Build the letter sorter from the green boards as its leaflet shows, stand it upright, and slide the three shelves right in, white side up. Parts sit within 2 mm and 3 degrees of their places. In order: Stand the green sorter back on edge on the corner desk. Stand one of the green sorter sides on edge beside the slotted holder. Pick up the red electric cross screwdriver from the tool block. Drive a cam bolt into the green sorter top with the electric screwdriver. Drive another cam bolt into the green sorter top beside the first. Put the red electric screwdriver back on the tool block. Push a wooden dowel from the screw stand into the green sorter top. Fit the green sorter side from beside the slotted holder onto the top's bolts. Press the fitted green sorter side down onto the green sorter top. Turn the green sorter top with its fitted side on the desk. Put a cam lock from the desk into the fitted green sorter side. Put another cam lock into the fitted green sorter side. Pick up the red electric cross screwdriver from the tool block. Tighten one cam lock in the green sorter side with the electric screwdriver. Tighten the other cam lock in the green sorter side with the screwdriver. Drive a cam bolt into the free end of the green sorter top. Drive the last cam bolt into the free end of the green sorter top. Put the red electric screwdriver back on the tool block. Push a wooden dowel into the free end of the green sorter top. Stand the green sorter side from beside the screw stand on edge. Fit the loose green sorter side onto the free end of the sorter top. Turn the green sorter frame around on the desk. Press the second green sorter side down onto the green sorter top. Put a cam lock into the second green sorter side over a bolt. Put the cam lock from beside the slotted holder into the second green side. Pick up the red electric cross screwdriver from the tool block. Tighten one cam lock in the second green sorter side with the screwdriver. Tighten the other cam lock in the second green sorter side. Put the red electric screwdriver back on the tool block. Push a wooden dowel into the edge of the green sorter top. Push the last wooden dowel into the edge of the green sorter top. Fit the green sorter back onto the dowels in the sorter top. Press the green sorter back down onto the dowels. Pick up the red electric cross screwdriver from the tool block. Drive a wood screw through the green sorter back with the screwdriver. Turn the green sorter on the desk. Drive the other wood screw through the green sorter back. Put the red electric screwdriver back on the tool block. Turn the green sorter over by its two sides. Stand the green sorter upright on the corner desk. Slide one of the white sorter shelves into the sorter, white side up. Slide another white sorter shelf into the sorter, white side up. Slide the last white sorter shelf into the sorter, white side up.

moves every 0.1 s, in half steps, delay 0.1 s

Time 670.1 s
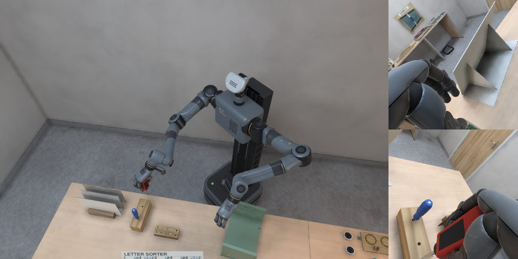C550 R411869453496600498414496449034t503520621i525567624m506575625r486568622e456844552 L521859396494600492560510580036t517480623i526427624m506427625r485427621e622801453

B524500500
B512500501
hold
hold
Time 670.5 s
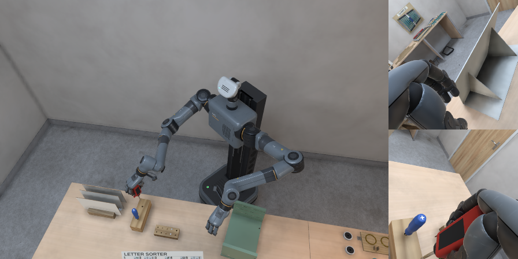C550 R404869447496600498414496449034t504520621i525567624m506575625r486568622e451844547 L514859391494600492560510580036t517480623i526427624m506427625r485427621e616801448

hold
hold
hold
hold
